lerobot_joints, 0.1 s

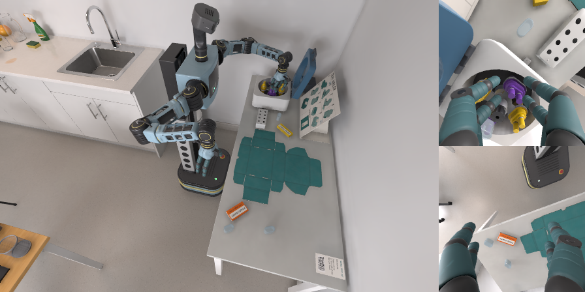R joints 99 128 -81 133 -83 106 115, 218 -471 272, 0 0 -100, 34 94 0, 112, tips 19 -66 131, 19 66 131, -19 66 131, -19 -66 131. L joints 63 58 -62 98 -103 96 -105, 487 301 169, 0 -1 -100, -77 -64 0, 36, tips 18 26 131, 19 -26 131, -19 -26 131, -19 26 131. Torso joints 716. Base. Camera 403 -987 1094, -16 59 -79, 97 25 -1
{"right_j1.pos": 99.2, "right_j2.pos": 128.4, "right_j3.pos": -80.7, "right_j4.pos": 132.9, "right_j5.pos": -83.0, "right_j6.pos": 105.7, "right_j7.pos": 115.2, "right_grip.pos": 100, "right_thumb_x.pos": 18.6, "right_thumb_y.pos": -65.9, "right_thumb_z.pos": 131.1, "right_index_x.pos": 18.6, "right_index_y.pos": 65.7, "right_index_z.pos": 131.2, "right_middle_x.pos": -18.6, "right_middle_y.pos": 65.7, "right_middle_z.pos": 131.2, "right_ring_x.pos": -18.6, "right_ring_y.pos": -65.8, "right_ring_z.pos": 131.2, "left_j1.pos": 63.0, "left_j2.pos": 58.4, "left_j3.pos": -61.8, "left_j4.pos": 98.2, "left_j5.pos": -102.8, "left_j6.pos": 96.2, "left_j7.pos": -104.9, "left_grip.pos": 32, "left_thumb_x.pos": 18.3, "left_thumb_y.pos": 26.0, "left_thumb_z.pos": 130.6, "left_index_x.pos": 18.6, "left_index_y.pos": -26.3, "left_index_z.pos": 130.6, "left_middle_x.pos": -18.6, "left_middle_y.pos": -26.0, "left_middle_z.pos": 131.5, "left_ring_x.pos": -18.6, "left_ring_y.pos": 26.0, "left_ring_z.pos": 131.2, "t1.pos": 716.5, "forward.pos": 0.0, "left.pos": 0.0, "turn_left.pos": 0.0}

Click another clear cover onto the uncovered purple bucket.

{"right_j1.pos": 99.2, "right_j2.pos": 128.4, "right_j3.pos": -80.8, "right_j4.pos": 132.9, "right_j5.pos": -82.9, "right_j6.pos": 105.7, "right_j7.pos": 115.1, "right_grip.pos": 100, "right_thumb_x.pos": 18.6, "right_thumb_y.pos": -65.8, "right_thumb_z.pos": 131.2, "right_index_x.pos": 18.6, "right_index_y.pos": 65.7, "right_index_z.pos": 131.2, "right_middle_x.pos": -18.6, "right_middle_y.pos": 65.7, "right_middle_z.pos": 131.2, "right_ring_x.pos": -18.6, "right_ring_y.pos": -65.7, "right_ring_z.pos": 131.2, "left_j1.pos": 64.0, "left_j2.pos": 52.7, "left_j3.pos": -63.8, "left_j4.pos": 96.9, "left_j5.pos": -104.8, "left_j6.pos": 95.9, "left_j7.pos": -112.8, "left_grip.pos": 32, "left_thumb_x.pos": 18.3, "left_thumb_y.pos": 25.9, "left_thumb_z.pos": 130.6, "left_index_x.pos": 18.6, "left_index_y.pos": -26.4, "left_index_z.pos": 130.5, "left_middle_x.pos": -18.6, "left_middle_y.pos": -25.9, "left_middle_z.pos": 131.5, "left_ring_x.pos": -18.6, "left_ring_y.pos": 25.9, "left_ring_z.pos": 131.3, "t1.pos": 716.5, "forward.pos": 0.0, "left.pos": -0.1, "turn_left.pos": 0.0}
